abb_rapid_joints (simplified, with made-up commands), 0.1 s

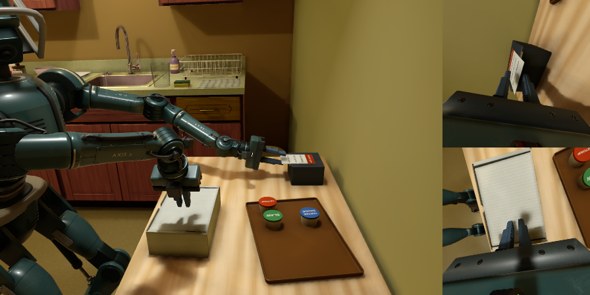R joints 104 36 -112 84 121 -61 -51, 530 -118 127, 1 39 -92, 100 0 1, 10. L joints 76 23 -106 44 -17 -25 31, 798 263 80, 97 5 -22, -22 -1 -97, 24. Torso joints 332. Base. Camera 729 -848 588, -12 91 -39, 99 11 -4
T_ROB_R: MoveAbsJ [103.7,35.5,-112.4,84.5,120.5,-60.9,-51.5], v10, fine, tool0;
T_ROB_R: g_MoveTo 10.5;
T_ROB_L: MoveAbsJ [75.7,23.1,-106.2,43.7,-16.5,-25.2,30.7], v10, fine, tool0;
T_ROB_L: g_MoveTo 24.3;
Set_torso [331.5];
Set_base [0.0,0.0,0.0];

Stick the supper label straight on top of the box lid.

T_ROB_R: MoveAbsJ [102.5,31.9,-110.4,72.9,123.0,-67.6,-57.5], v500, fine, tool0;
T_ROB_R: g_MoveTo 0.5;
T_ROB_L: MoveAbsJ [76.1,23.2,-106.3,43.7,-15.8,-25.1,30.1], v30, fine, tool0;
T_ROB_L: g_MoveTo 0.4;
